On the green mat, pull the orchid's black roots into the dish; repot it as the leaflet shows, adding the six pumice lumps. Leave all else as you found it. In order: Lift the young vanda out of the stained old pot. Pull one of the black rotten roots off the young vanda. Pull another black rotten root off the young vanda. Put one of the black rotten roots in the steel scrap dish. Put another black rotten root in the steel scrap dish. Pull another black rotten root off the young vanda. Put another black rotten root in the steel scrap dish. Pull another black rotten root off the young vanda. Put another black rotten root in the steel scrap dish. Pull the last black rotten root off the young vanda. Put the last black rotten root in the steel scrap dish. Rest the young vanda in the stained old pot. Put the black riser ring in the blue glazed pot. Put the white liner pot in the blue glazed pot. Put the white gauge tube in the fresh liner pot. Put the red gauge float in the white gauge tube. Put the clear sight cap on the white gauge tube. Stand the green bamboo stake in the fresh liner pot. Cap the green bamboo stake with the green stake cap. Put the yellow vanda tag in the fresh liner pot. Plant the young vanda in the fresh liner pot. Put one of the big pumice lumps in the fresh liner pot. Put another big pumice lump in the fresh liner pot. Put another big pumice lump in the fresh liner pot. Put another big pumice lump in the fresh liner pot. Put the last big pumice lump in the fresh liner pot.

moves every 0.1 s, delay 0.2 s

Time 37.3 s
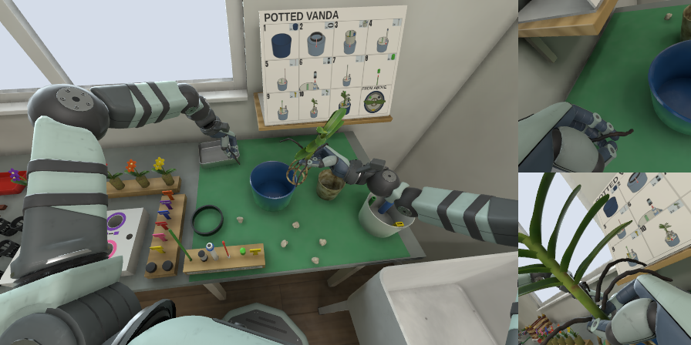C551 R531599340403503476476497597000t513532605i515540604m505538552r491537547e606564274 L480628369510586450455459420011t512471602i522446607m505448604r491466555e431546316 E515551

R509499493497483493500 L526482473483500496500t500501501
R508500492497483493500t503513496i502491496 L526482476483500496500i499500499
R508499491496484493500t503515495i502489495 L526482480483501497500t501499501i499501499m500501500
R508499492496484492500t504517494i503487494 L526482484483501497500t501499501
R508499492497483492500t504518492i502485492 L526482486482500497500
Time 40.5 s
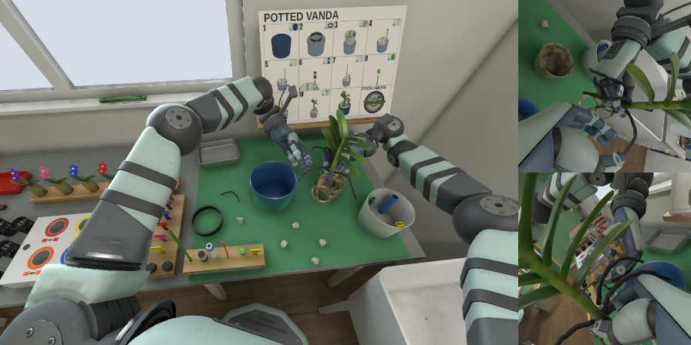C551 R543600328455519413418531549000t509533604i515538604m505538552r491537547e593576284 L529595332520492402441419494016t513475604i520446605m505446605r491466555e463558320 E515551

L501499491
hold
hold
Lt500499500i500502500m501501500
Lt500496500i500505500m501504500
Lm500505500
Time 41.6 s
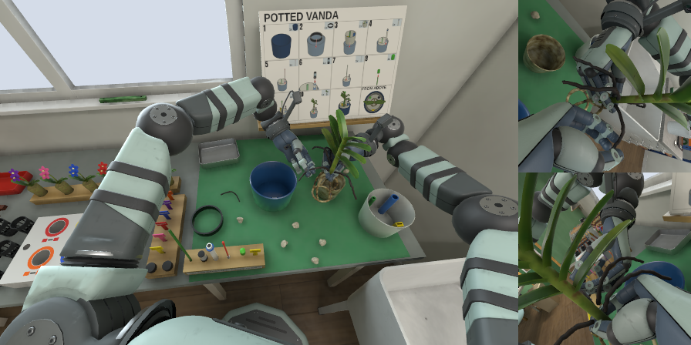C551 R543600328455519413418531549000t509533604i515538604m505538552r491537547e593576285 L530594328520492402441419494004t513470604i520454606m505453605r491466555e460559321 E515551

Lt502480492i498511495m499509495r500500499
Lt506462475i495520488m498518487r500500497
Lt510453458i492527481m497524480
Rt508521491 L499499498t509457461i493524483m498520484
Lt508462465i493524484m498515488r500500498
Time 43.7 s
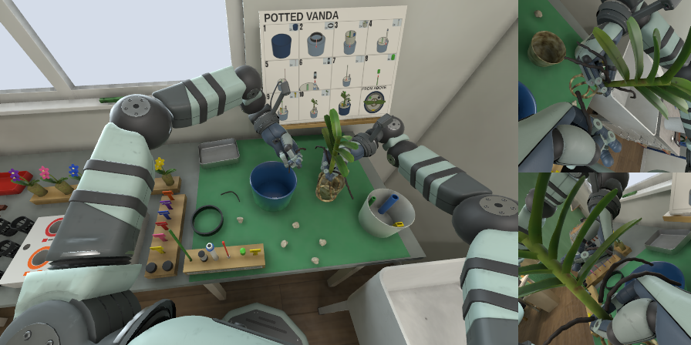C551 R543600328455519413418531549000t510534604i515539604m505538553r491537547e593576285 L523588327520492402441419494000t513445594i518466602m504472596r491464547e452555321 E515551

Lt505484488i497513491m499504497r500499498
Lt503489493i498510493m498501499
Lt501494498i500508494m498498501r500499498
Lt500500503i500503497m499494503
Lt498507507i503501498m499492504
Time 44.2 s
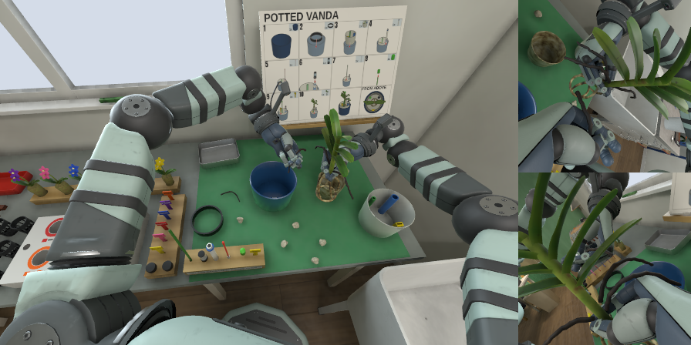C551 R543600328455519413418531549000t510534604i515539604m505538553r491537547e593576285 L523588327520492402441419494000t513445595i517465601m503471597r491463545e452555321 E515551

Lt497516508i505498499m498489505
Lt497517507i504496500m498491504r500500501
Lt498514505i503496501m499494503r500501503
Lt498509503m499497502r500501504
Li502499501r500501504
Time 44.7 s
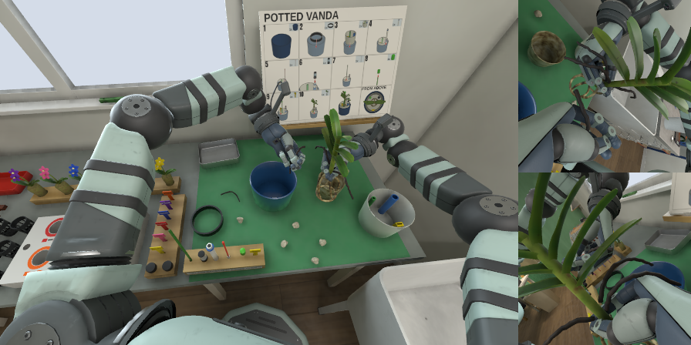C551 R543600328455519413418531549000t510534604i515539604m505538553r491537547e593576285 L523588327520492402441419494000t512453601i521461601m503462600r492464545e452555321 E515551

Li502501500m499498502r500501503
L499499498m500498502
Lr500500502
Rt510519492 Lm500498501
Li501501500
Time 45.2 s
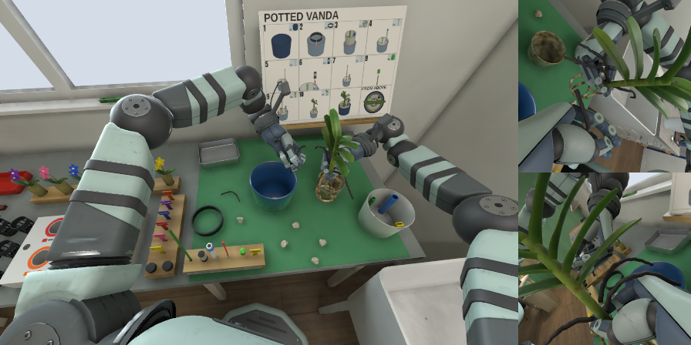C551 R543600328455519413418531549000t510534604i515539604m505538553r491537547e593576285 L523588327520492402441419494000t513454602i521461601m503462601r492465549e452555321 E515551

Lm500498501r500500501
hold
hold
Ri504482490 Li502501499
hold
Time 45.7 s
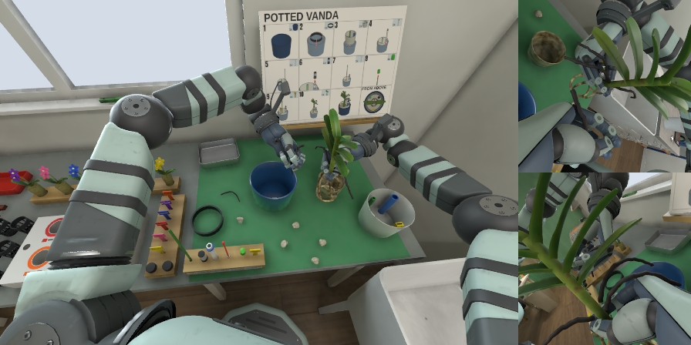C551 R543600328455519413418531549000t510534604i515539604m505538553r491537547e593576285 L523588327520492402441419494000t513455602i521461602m503462601r492465551e452555321 E515551

hold
Li502501500
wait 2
Lm500499501
hold
Lt496507503m501499501
Lt496506502
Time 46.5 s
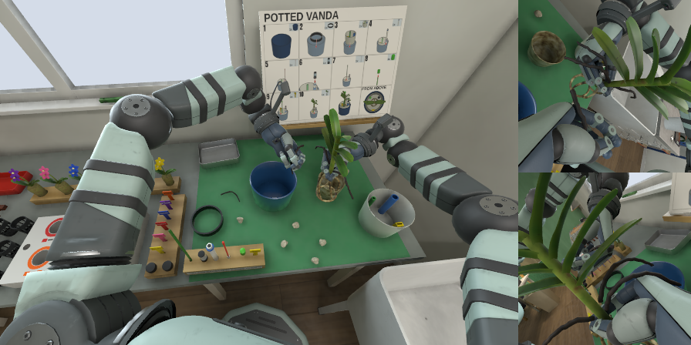C551 R543600328455519413418531549000t510534604i515539604m505538553r491537547e593576285 L523588327520492402441419494000t513455602i521461602m504462601r492465551e452555321 E515551

Li503501500
Lt495507502i503499500m500497501
Lt495506502r500500501
L498500499501500500500
L491502509503500501500t495507501
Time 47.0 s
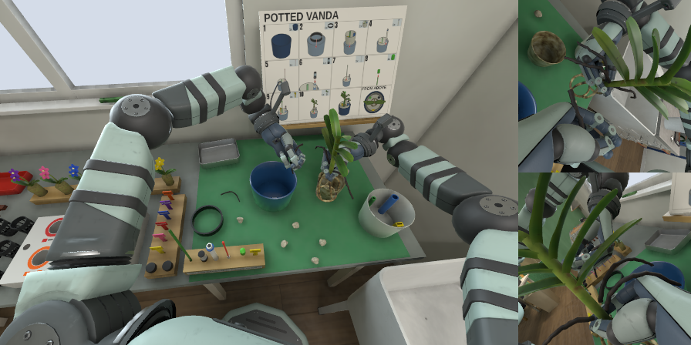C551 R543600328455519413418531549000t510534604i515539604m505538553r491537547e593576285 L523588327520492402441419494000t513455603i522460602m504463601r492465551e452555321 E515551

L482504521505500502500
L475510527510499505500
L471518527515499507500t495506502
L470522527517499507500t495506502
L470523527517499507500i503500500r500500499
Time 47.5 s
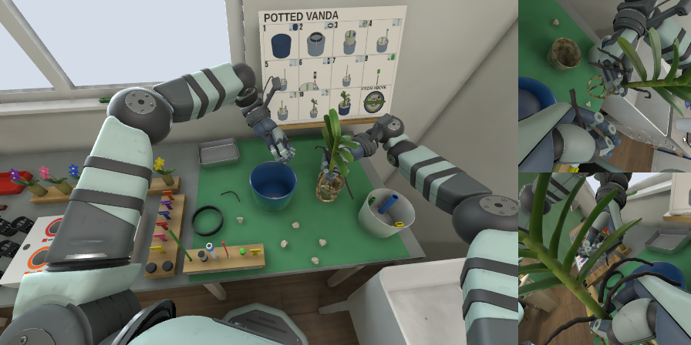C551 R543600328455519413418531549000t510534604i515539604m505538553r491537547e593576285 L515592337521505402446418484000t513455602i522460602m504462600r492465552e453549319 E515551

L470523526517499507500
L471523526517499508500
L471523526517499508500m499497502
L471524526517499507500
L471524526517499507500
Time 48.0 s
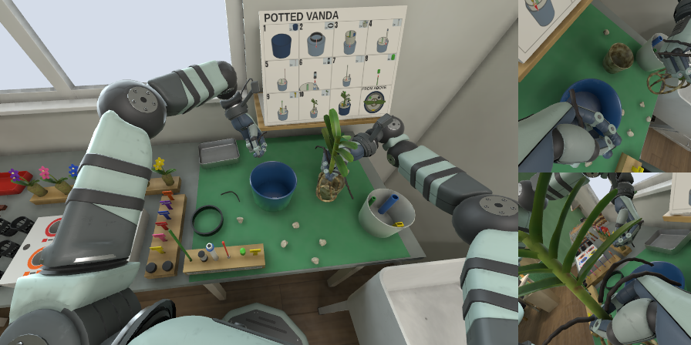C551 R543600328455519413418531549000t510534604i515539604m505538553r491537547e593576285 L498606353520538410458420457000t513455602i522459602m504462600r492465551e453547318 E515551

L471524526518499508500t496507501
L472524525518499507500
L471524525517499507500
L471524525517499508500
L472524526518499508500
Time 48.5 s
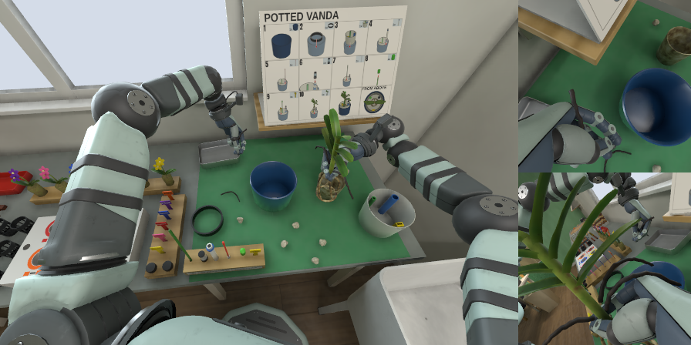C551 R543600328455519413418531549000t510534604i515539604m505538553r491537547e593576285 L482621369514568428469434432000t513455602i522459602m504463600r492465551e448549319 E515551

L472524525518499507500e491515504
L472525525517499507500e491517504
L471525525517499507500
L472525525517499507500
L476528521515499507500
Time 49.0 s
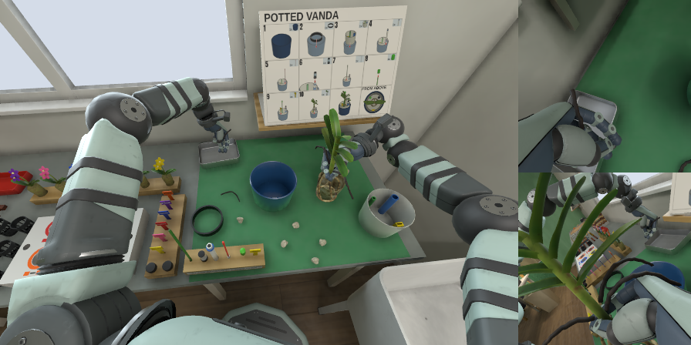C551 R543600328455519413418531549000t510534604i515539604m505538553r491537547e593576284 L466636385503588453478455413000t513456601i522459602m504463600r492465551e442555320 E515551

L482531516512499505500
L490531509507499503500
L497528502
L500517499501500500500
L501505498
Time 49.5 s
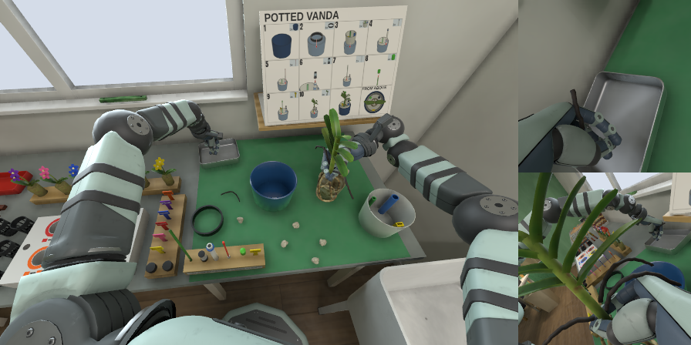C551 R544600328455519413418531549000t510534604i515539604m505538553r491537547e593576284 L456652395495596472483472405000t513456601i522459602m504463600r492465551e441566322 E515551

Rt510519492
hold
hold
hold
hold
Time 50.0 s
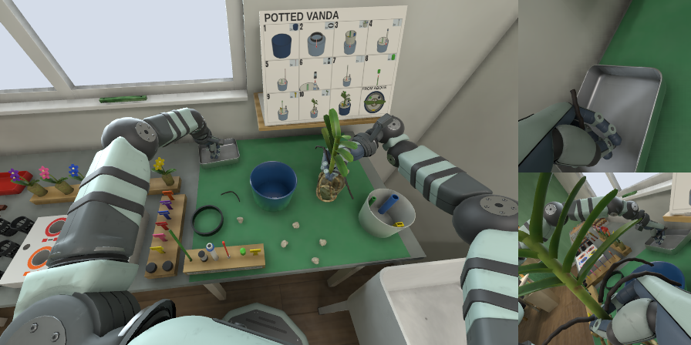C551 R544600328455519413418531549000t510534604i515539604m505538553r491537547e593576284 L456655395495596473483473405000t513456601i522459602m504463600r492465551e441567322 E515551

L501498499
Li502501500
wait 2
L503503501
Ri504481489 L506507504
L505505503
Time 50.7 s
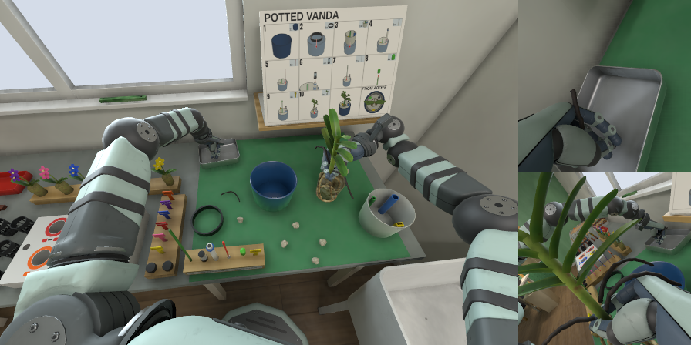C551 R543600328455519413418531549000t510534604i515539604m505538553r491537547e593576285 L456655395495596473483473405000t513456601i522460602m504463600r492465551e442568322 E515551

hold
hold
hold
hold
Lt497507503i502500500m500497502r500501501
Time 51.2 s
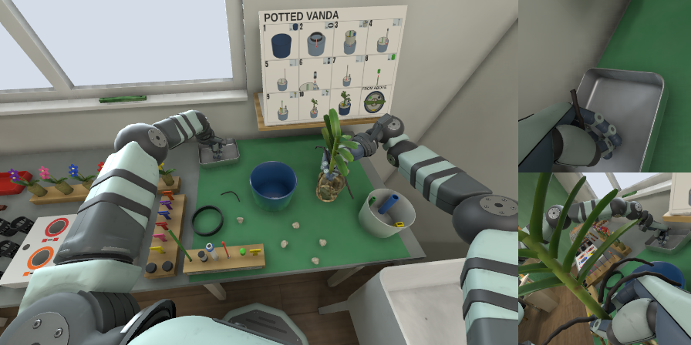C551 R543600328455519413418531549000t510534604i515539604m505538553r491537547e593576284 L458657397495596473483473405000t513456601i522460602m504463600r492465551e444571323 E515551

Lt499505502i504497498m498495501r500500502
Lt500504502i503498499m499496501
Lt500503501i503497500m499495502r499500503
Lt501503501i503495501m499495502
Li503495501m499495502r499500503
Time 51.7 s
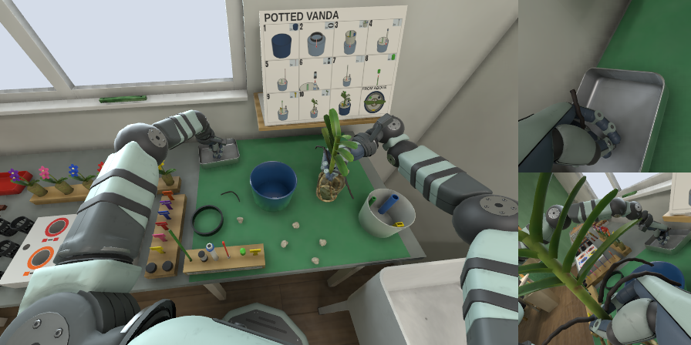C551 R543600328455519413418531549000t510534604i515539604m505538553r491537547e593576284 L458657397496596473483473405000t513455602i523457601m503460600r492465553e444571323 E515551

Lt501503501i503495501m499495502r499500503
Lt500503500i502495501m500495502
Lt500503500i502495501m500495502r499500503
Lt500504500i502495501m500495502
Lt500505501i501495501m500495502r500500503
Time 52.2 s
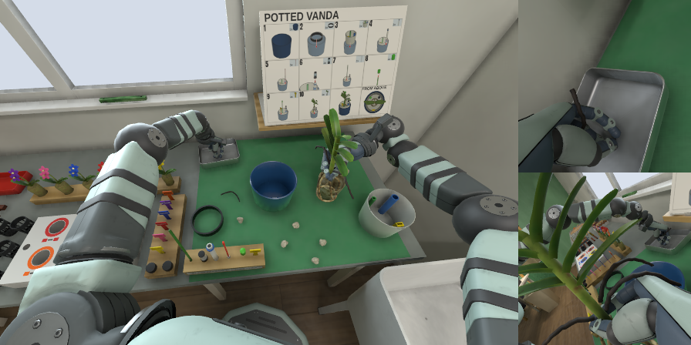C551 R543600328455519413418531549000t510534604i515539604m505538553r491537547e593576284 L458657397496596473483473405000t514458602i527450603m502453603r490466557e444571323 E515551

Lt500506501i501495501m501495502r500499503
Lt499507501i501495501m501495502r501499503
Lt499507501i501495501m500495502r501499503
Lt499507501i501495501r501499503
Lt499508501i501495501m498495501r500499503
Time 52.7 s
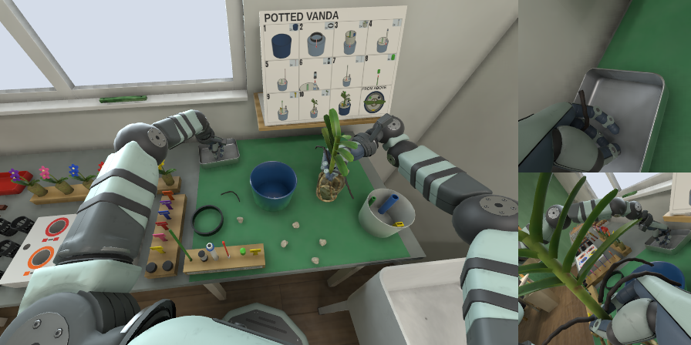C551 R543600328455519413418531549000t510534604i515539604m505538553r491537547e593576285 L458657397496596473483473405007t513467603i527446603m503448605r491465561e444570323 E515551

L500501498t499508501i500495501r500499503
Lt499507501i500495501r499499503
Lt499507500i500495501m498495501r499499503
Lt499506500i500495501r499499503
Rt510519492 Li500495501m499495502r500499503
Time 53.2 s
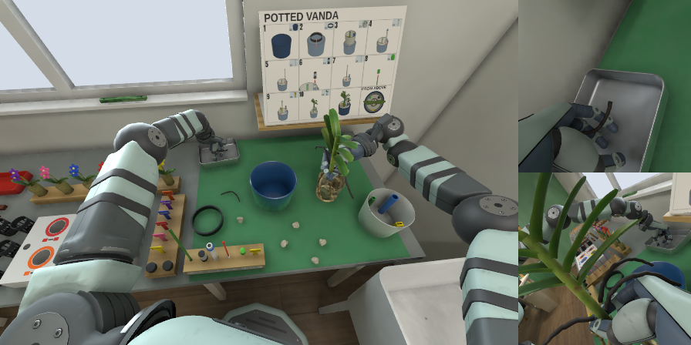C551 R543600328455519413418531549000t510534604i515539604m505538553r491537547e593576285 L458657397496596473483473405020t512477605i526443604m502445605r490464565e444570323 E515551

Li500495501m500495502r500499503
Li500495501
Li500495501m500495502r500498503
Li500495501r500498503
Li500495501
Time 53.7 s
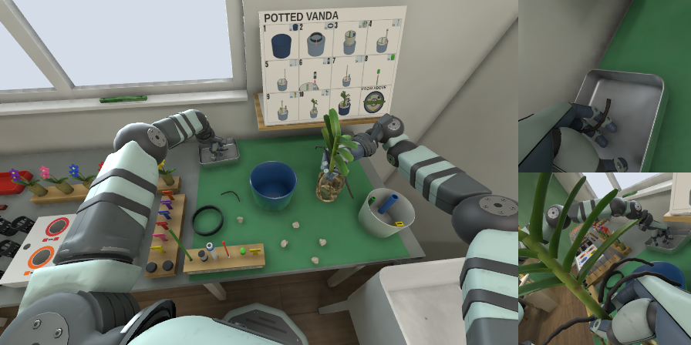C551 R543600328455519413418531549000t510534604i515539604m505538553r491537547e593576285 L458656397496596473483473405026t511481604i525441604m502444606r490463569e444570323 E515551

Li500495501m499495501r500498503
Li500495501r500498503
Li500495501
Li499495501m498495501r500498503
Li499495501r500498503
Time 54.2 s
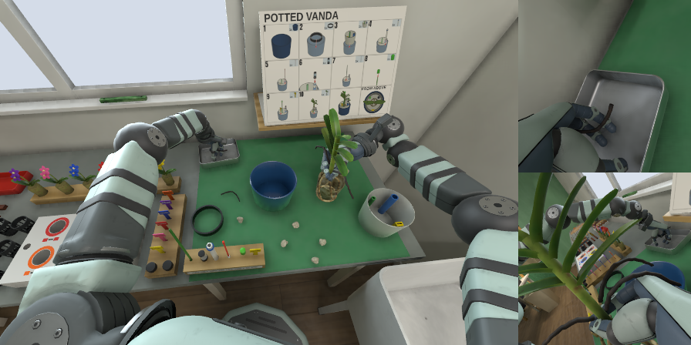C551 R543600328455519413418531549000t510534604i515539604m505538553r491537547e593576285 L458656397496596474483473405027t511481604i524440605m502442606r490461573e444570323 E515551

Li499495501m498495501r500498503
Li499495501m499495501r499498503
Lm501495501r500498503
Li499495500m501495501r500498503
Li499495500m501495501r500497503
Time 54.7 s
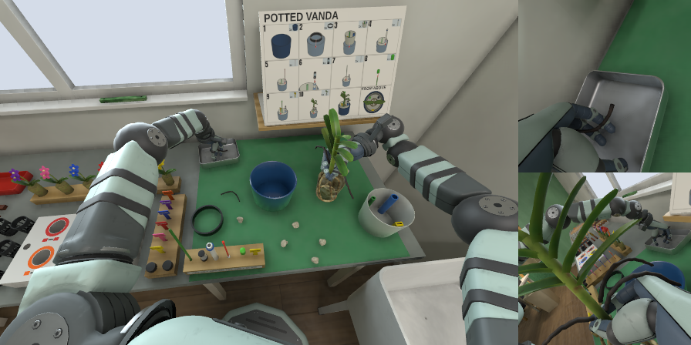C551 R543600328455519413418531549000t510534604i515539604m505538553r491537547e593576285 L458656397496596474483473405029t511481604i522439605m501440606r490458578e444570323 E515551

Li499495500m501495501
Lm500495501r500497503
Li499496500m499495501r500497502
Li499497501m498495501r500497502
Li498498501r500497502
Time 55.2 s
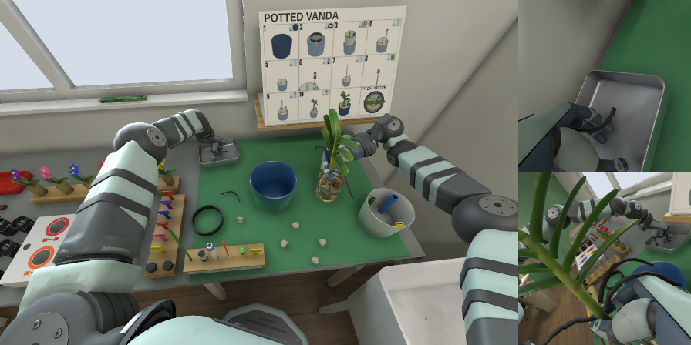C551 R543600328455519413418531549000t510534604i515539604m505538553r491537547e593576285 L458656397496596474483473405031t511481604i520437605m502439605r490454582e444570323 E515551

Li498499501m498495501r500497502
Lm498496501r500497502
Li498497501r499497502
Li498496500m498497501r499497502
Li498495500m498498501r499497502
